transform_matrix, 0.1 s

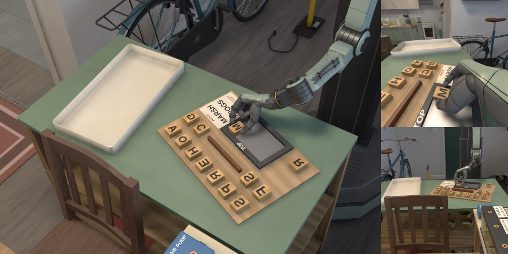R 553 -273 845, 50 -30 -81, -50 -86 0, 24, tips 19 26 149, 19 86 150, 8 52 89, -13 48 79. Camera 1613 183 2130, -57 -35 -75, -46 88 -6
matrix: 0.704 -0.503 0.501 0.553 -0.406 -0.865 -0.296 -0.273 0.582 0.005 -0.813 0.845; gripper: 0.024; thumb: 0.019 0.026 0.149; index: 0.019 0.086 0.150; middle: 0.008 0.052 0.089; ring: -0.013 0.048 0.079

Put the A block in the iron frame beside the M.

matrix: 0.704 -0.503 0.501 0.555 -0.406 -0.865 -0.296 -0.276 0.582 0.004 -0.813 0.857; gripper: 0.025; thumb: 0.019 0.025 0.149; middle: 0.008 0.053 0.089
